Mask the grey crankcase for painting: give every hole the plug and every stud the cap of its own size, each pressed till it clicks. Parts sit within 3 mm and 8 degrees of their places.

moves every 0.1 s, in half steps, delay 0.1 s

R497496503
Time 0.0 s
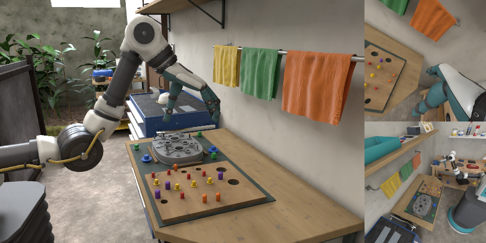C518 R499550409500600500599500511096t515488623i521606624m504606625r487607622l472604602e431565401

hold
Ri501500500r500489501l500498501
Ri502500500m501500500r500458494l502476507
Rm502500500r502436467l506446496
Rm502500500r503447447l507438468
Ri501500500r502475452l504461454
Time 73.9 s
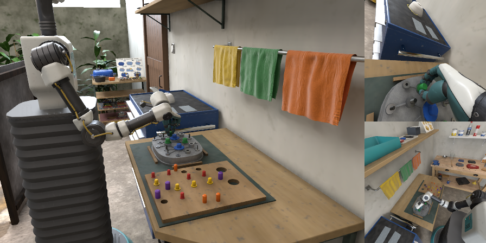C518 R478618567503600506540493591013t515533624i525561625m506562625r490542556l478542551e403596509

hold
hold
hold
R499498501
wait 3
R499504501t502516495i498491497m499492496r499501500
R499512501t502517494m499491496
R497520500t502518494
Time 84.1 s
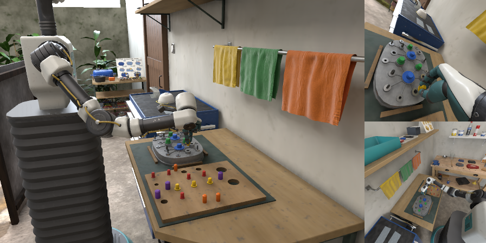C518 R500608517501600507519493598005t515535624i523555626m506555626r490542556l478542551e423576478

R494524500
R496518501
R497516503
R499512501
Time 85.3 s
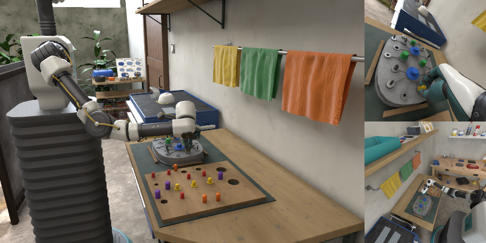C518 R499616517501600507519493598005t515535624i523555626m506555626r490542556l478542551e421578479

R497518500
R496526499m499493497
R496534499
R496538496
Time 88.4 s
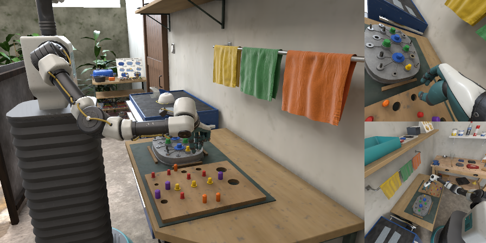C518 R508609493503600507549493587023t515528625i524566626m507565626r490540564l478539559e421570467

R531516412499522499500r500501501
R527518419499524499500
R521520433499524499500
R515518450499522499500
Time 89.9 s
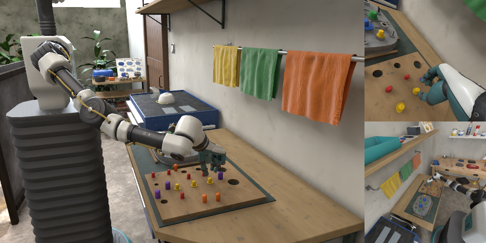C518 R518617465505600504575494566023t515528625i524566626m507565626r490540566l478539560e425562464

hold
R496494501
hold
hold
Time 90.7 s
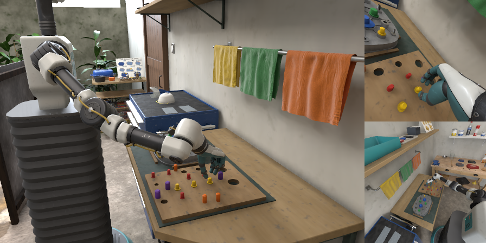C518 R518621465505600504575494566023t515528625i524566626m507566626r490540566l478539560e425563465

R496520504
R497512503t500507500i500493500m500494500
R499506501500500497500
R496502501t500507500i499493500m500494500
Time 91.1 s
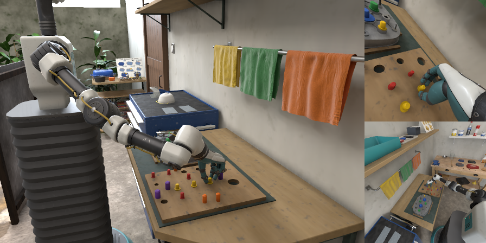C518 R518626465505600505575493566014t515532625i524561626m507561626r490540566l478539560e427563467

R494500503t500507499i499493499m500494499
Rt500506500i500493500m500494500
Rt501501500i500498500m500494500
Rt501505498i499497498m500499499
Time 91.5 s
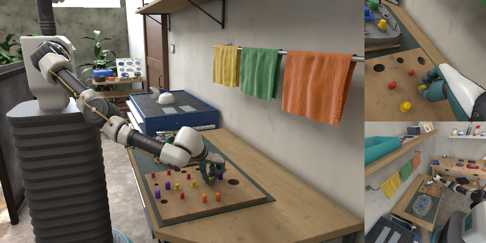C518 R518626465506600505575493566007t514535625i524557627m507557626r490540566l478539560e427563467

R496494501t502510496i498496497m499498497r500500498l501500498
R496486501t501512496r500500497l501500497
R496472504t501510497
R493458521i499494498m500497499r500500497l501500497
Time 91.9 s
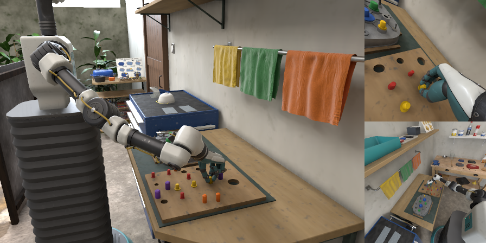C518 R518625465506600505575493566006t515537624i524557626m506557625r490540564l479539558e426563467

R489450542r500500497
R482452572l501500498
R478458593r500500497l500500498
R475464605t501510497i499493498m500496498l500500498
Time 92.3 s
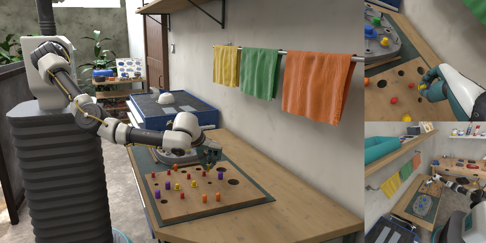C518 R516616476506600504575493566006t515537624i524557626m506557625r490540561l479539555e421567464

R476466606t501511497r500501497l500500498
R476472606t501511496m500495498l500501498
R476474606r500501498
R475476608
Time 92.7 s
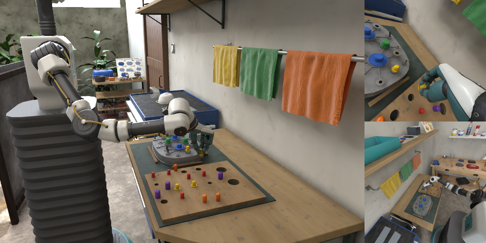C518 R510610500506600504575493566005t515537624i525557626m506557625r490541558l479540552e416575467

R478478608
R478480605r499501499l500501499
R479482598
R480486582
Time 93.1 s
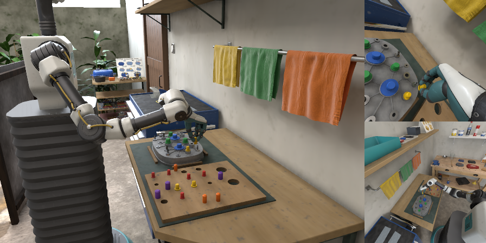C518 R506606520506600504575493566005t515537624i525557626m506557625r490541557l478541552e416579474

R485490564i498493497r500502499l500501499
R489496545
R492500528
R494502514
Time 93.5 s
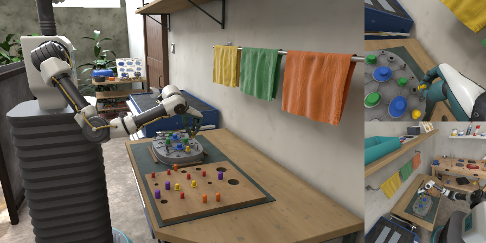C518 R504606532506600505575493566005t514537624i524556625m506557625r490543556l478542551e416584483

R497502506
hold
R497500500
hold
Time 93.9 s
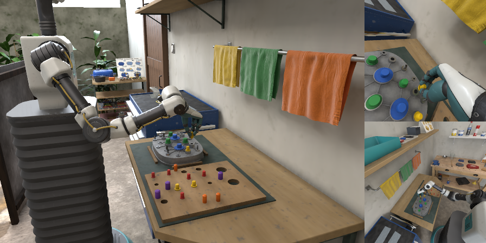C518 R504606533506600505575493566005t514537624i524556625m506557625r490543556l478542551e416584485

hold
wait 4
R499498501
hold
hold
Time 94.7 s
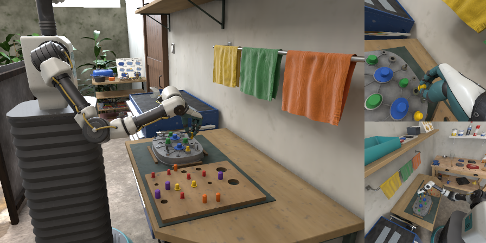C518 R504607532506600505575493566005t514537624i524556625m506557625r490543556l478542551e416584485

hold
R496508501
R496520501
R497524500
R497520500
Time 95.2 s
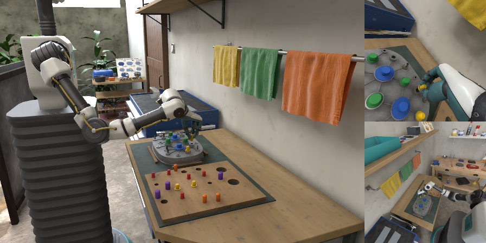C518 R504610532505600505575493566005t514537624i524556625m506557625r490543556l478542551e415585485

R497516500
R499512501
R499508501
R499506501
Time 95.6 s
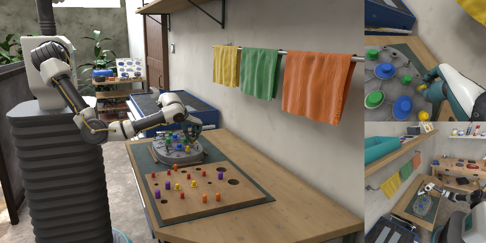C518 R504614532506600505575493566005t514537624i524556625m506557625r490543556l478542551e414586485

hold
hold
R497498500
hold
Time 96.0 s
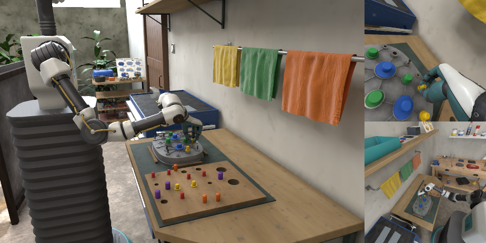C518 R504615532506600505575493566005t514537624i524556625m506557625r490543556l478542551e414586485

Rt502513496i498492498m500495498
R497502503t502516495i497490497m500493497
R496510501t502517494
R496520501
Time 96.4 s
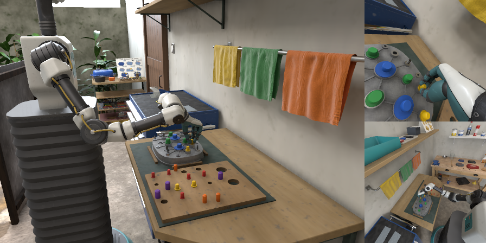C518 R504615532506600505575492566004t514537624i524556626m507556625r490543556l478542551e414586485

R496528499t503517494
R496534499
R496538499
R496540499
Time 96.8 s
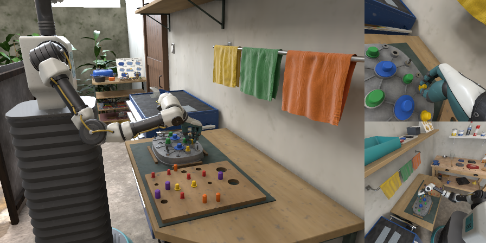C518 R504616532508600506574490566004t514537624i523556626m507556624r490543556l478542551e413587485

hold
hold
R497522500t502513496i499493497m499495498
R497506500t502510497i499495498m499496499
R499496501t502508498i499495498m499497499
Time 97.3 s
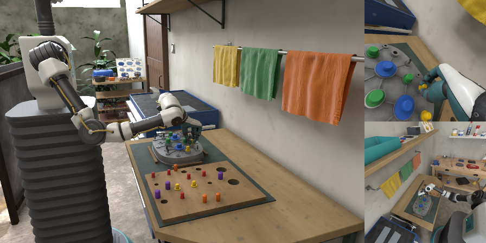C518 R504616532507600505575491566004t514537624i524556626m506557624r490543556l478542551e413586485

R499486501t502506499i499496499m500498500r500500501l500500501
R499484501t501505499i499496499r500499501l501499501
Ri499496499m500498500r500499502l501499502
Rt500505498m500498499r500499502l501499502
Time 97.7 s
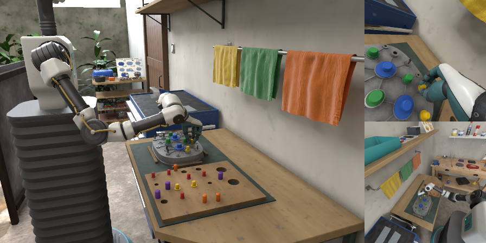C518 R504615532505600504575493566006t515536625i524557626m506557625r490543556l478542551e414586485

R497490503500500500500t500504499i499496499r500499503l501499503
Rm500499499
R499492501i499497499r500499502
Rt501503499l500500501
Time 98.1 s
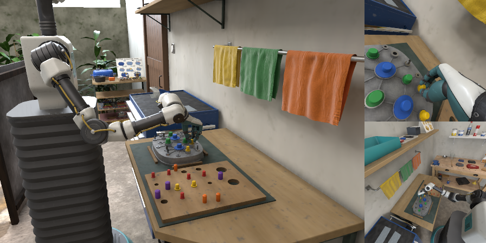C518 R504614532505600504575493566006t514536625i524557626m506557625r490542560l479540554e414586485

Rt500501500i500499500r500500499l500500499
R499490501t500499500i500501500m500501500
R497482500t500497500i500503500m500503500
R496474496t500495499i500505499m500506500
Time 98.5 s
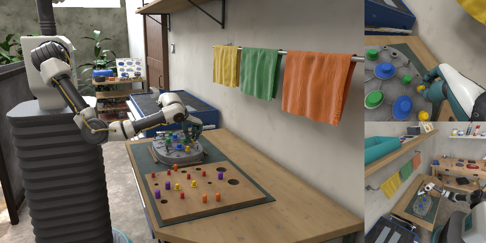C518 R504613532505600505575493566009t514534625i524558626m506558625r490541559l479540554e414586485

R497468475500498500500t501493499i500509499m500507500r500500502l500500502
R497468449i500506499r500500503l500499504
R497478421500496500500t501497500r500500504
R497492401500496500500l501499504
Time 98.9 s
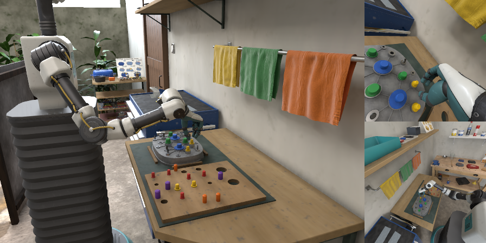C518 R504607525505600505574493567022t515528624i524566625m506565625r490541561l478540556e415583480

R495502391500496500500r500500502l500500502
R495508391r500500502l500500502
R495512394500498500500l500500501
R497514395500496500500
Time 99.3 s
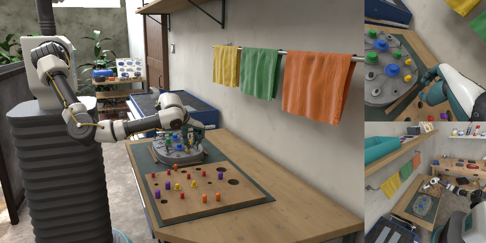C518 R504609502505600505572493569023t515528624i524566625m506565625r490541564l478539559e412576465

R495516394r500499501
R495518394497496500500
R497518398r500499501
R498518405500496500500
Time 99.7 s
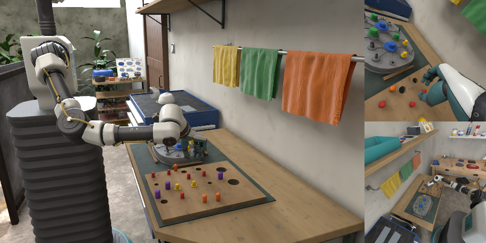C518 R503613477505600505570493571023t515528624i524566625m506565625r490540566l478539560e409569454

R498514419
R497510438
R496504459
R496502473497498500500
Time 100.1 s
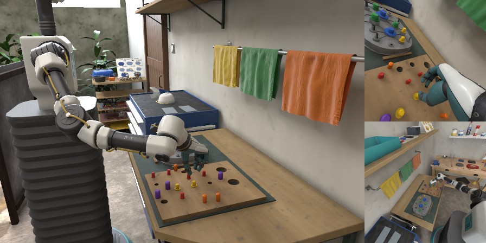C518 R503616462505600506569493572023t515528624i524566625m506565625r490540566l478539560e410566453

R499502487
R499502499
hold
R499498501
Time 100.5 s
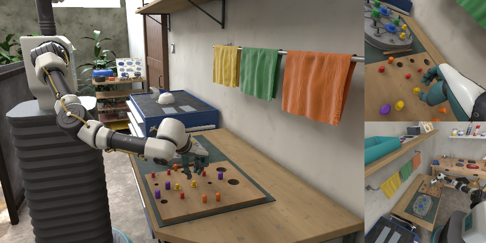C518 R503617461505600505569493572023t515528624i524566625m506565625r490540566l478539560e411565453

hold
hold
R497510503
R497522503
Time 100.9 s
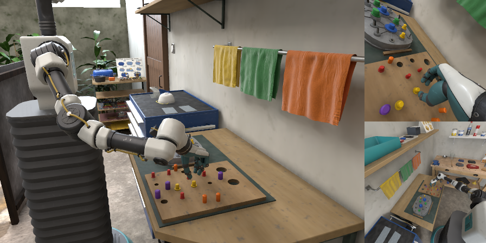C518 R503618460505600505569493572023t515528624i524566625m506565625r490540566l478539560e411566453

R497528503
R499526504
R497522503
R499514501t500505500i500496500m500495500
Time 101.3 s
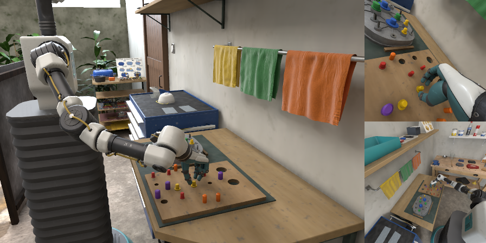C518 R503624461505600505569493572023t515528624i524566625m506565625r490540566l478539560e412567455

R499508501
R497504503i500496500
Rt500504500i500496500m500495500
Rt500504500i500496500m500495500
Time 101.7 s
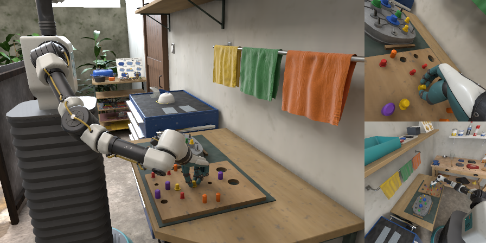C518 R503626461505600505569493572014t515532624i524562625m506560625r490540566l478539560e412568456

Ri500496500
Rt500504500i500495500m500495500
R499494501t500499500i500495500m501500500
R499484501i500495500
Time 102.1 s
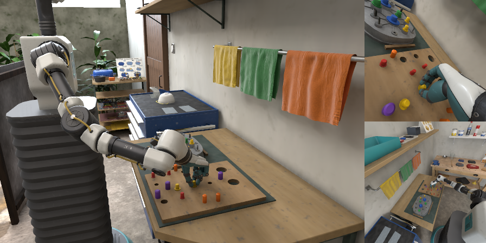C518 R503626461505600505569493572007t515535625i524557625m506556626r490540566l478539560e412568456

R497472506t500505499i499499500m500497499
R489460523500498500500t501511497i499499499m499495498r500500498l501500498
R479452547t501510497i499500499r500500497
R468448569500498500500t501509497i499497498l501500497
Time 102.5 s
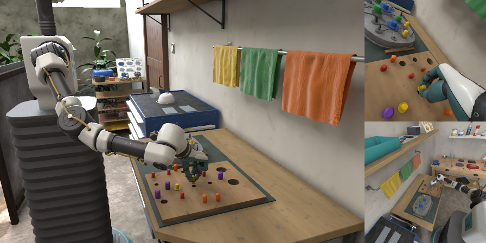C518 R502621463505600505568493573006t515535625i524556626m506556626r490540565l479539559e410567454

R462448586r500500497l501500497
R458454596500496500500t500508498i499495499m500495498r500500497
R458462599t500510497i499495498r500500497l500500498
R458468602503496500500t500511497m500494497r500500497l500500498
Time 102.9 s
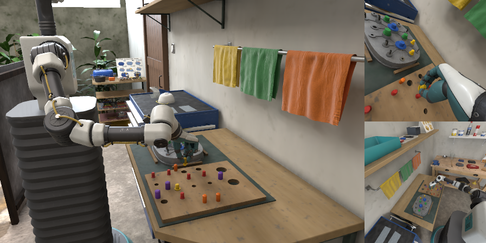C518 R494611481505600504567494574005t516536624i524556626m506556626r491540561l479539555e402567449

R459472603t500512496i499495498l500500498
R458476605501498501500r500501497l500501498
R455482605501498501500l500501498
R456486603500496500500
